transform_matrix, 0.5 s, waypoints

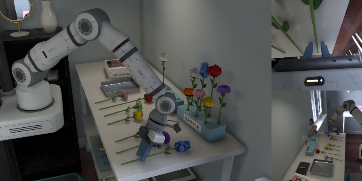R 438 -397 23, -41 -2 -91, 4 -100 1, 23. Camera 207 -1132 660, 25 87 -43, 96 -28 -1
matrix: 0.912 0.045 -0.409 0.438 0.038 -0.999 -0.024 -0.397 -0.409 0.006 -0.912 0.023; gripper: 0.023

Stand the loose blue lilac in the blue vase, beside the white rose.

matrix: 0.912 0.046 -0.407 0.438 0.039 -0.999 -0.025 -0.397 -0.407 0.007 -0.913 0.017; gripper: 0.000
